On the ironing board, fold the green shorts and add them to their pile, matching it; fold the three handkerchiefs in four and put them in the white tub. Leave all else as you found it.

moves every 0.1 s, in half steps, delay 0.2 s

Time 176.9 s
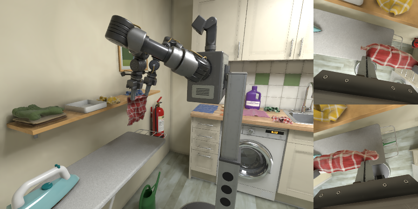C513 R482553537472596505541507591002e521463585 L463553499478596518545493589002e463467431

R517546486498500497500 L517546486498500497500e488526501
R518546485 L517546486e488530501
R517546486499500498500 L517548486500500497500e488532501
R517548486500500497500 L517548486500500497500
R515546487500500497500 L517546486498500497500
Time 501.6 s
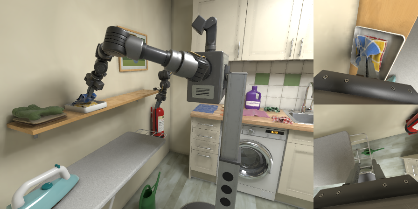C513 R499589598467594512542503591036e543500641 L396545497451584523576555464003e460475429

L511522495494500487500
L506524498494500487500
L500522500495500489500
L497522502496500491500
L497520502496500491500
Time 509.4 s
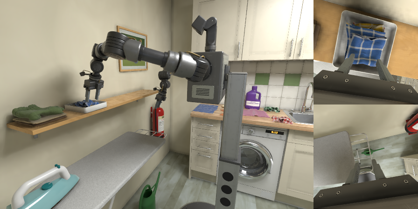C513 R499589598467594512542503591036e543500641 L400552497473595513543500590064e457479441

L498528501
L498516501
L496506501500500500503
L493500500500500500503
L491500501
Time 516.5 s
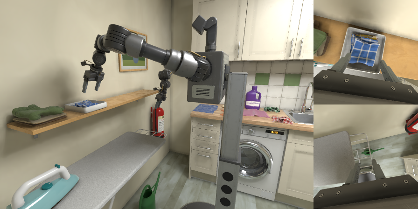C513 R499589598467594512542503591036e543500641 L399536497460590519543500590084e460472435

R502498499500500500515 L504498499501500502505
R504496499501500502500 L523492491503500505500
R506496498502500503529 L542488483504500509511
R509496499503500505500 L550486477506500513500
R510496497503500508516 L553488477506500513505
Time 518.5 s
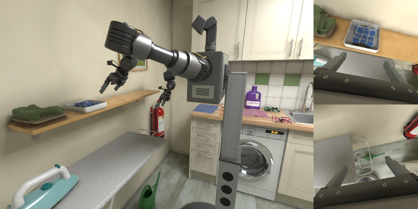C513 R505587596456588517541503591110e540494637 L430534486437572530544500590110e470475406

R503500500 L502498499
hold
hold
hold
hold
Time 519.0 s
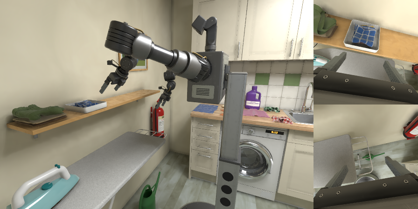C513 R505587596456588517541503591110e540494637 L430534486437572530544500590110e470475406

hold
hold
hold
hold
hold
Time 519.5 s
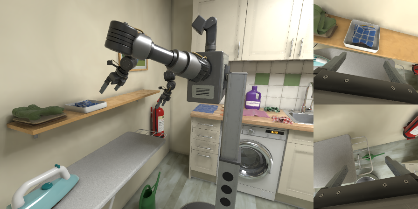C513 R505587596456588517541503591110e540494637 L430534486437572530544500590110e470475406

done
